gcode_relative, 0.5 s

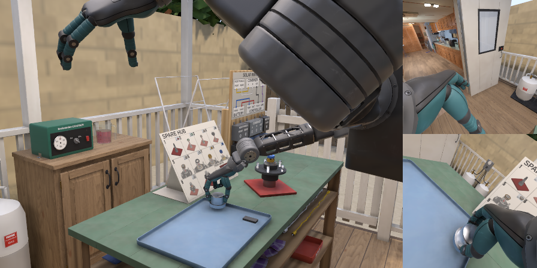R 618 -60 914, -1 0 -100, 88 47 -1, 43, tips 16 18 124, 24 76 125, 6 76 125, -10 42 57. L 336 520 1424, 48 -5 -88, -18 -98 -5, 96, tips 15 12 123, 21 -106 124, 4 -106 125, -13 -107 122. Base. Camera -222 785 1421, 73 -65 -21, -67 -75 2

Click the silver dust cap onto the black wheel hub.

T1 G91 G1 X0.9 Y-59.2 Z57.4 A-0.1 B-0.1 C-2.6 S28.2
T1 M100 (ring) -1.0 0.8 -0.6
